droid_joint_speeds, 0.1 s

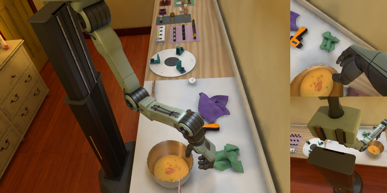R joints 35 24 90 8 -104 -35, 525 -283 160, -42 -1 -91, 91 5 -42, 40, tips 20 27 148, 27 85 150, 5 86 150, -16 86 146. Torso joints 834. Base. Camera 567 -818 1074, -27 67 -70, 96 25 -14

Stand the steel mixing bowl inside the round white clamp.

[0.01, 0.02, -0.03, 0.01, 0.01, -0.01, 0.65, 0.000, 0.000, 0.000, 0.000, 0.000, 0.000, 0.000, 0.000, 0.000, 0.000, 0.000, 0.000, 0.000, 0.000, 0.000, 0.00]
